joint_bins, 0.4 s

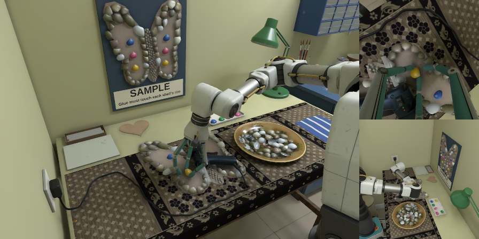R joints 81 26 -93 123 67 -78 89, 472 82 22, 8 21 -97, 98 15 11, 31, tips 0 -22 200, 18 11 199, -19 11 199. Torso joints 273. Base. Camera 0 552 645, 62 -58 -52, -68 -73 0

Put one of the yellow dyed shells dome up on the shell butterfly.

130 128 126 128 129 130 129 42 128 128 128 128 128 128 128 128 128 128 128 128 128
